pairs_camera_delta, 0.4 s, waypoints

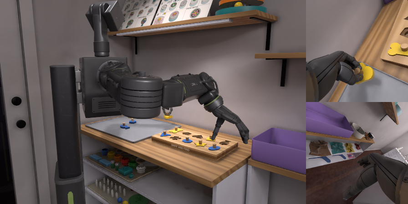R 252 121 796, 1 98 18, 98 3 -21, 81, tips 13 -10 103, 18 89 104, 3 90 105, -11 90 102, -24 88 86. L 97 80 1627, 0 98 18, -95 6 -30, 9, tips 13 -28 104, 20 -49 105, 6 -50 105, -8 -34 48, -18 -34 43. Base. Camera 480, -1 -98 -18

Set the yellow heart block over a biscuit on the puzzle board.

R: position x=+0 y=+0 z=+0 rotation rx=+0.1 ry=+0.0 rz=+0.0 | L: position x=+81 y=+21 z=-121 rotation rx=-0.2 ry=+41.5 rz=+7.2 grip=-9 thumb thumb_x=+1 thumb_y=-10 thumb_z=-3 index index_x=-1 index_y=+6 index_z=-2 middle middle_x=+0 middle_y=+5 middle_z=-3 ring ring_x=+0 ring_y=-1 ring_z=-1 little little_x=+0 little_y=-1 little_z=+0 | base forward=+0 left=+0 turn_left=+0.0
